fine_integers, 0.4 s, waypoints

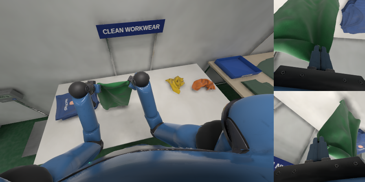R 528 -74 1235, 60 10 -79, -67 61 -43, 4. L 530 158 1234, 61 -11 -78, 18 98 1, 6. Base. Head -12 55. Camera 101 -13 1751, 56 -12 -82, -21 -98 0
52834,-7409,123468,-11427,22271,-2540,413,53018,15833,123423,2255,24609,-711,634,0,0,0,-2109,9606

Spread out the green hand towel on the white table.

52836,-7567,123462,-11449,22247,-2537,0,53020,15681,123461,2227,24602,-685,440,33,-11,3,-2114,9605
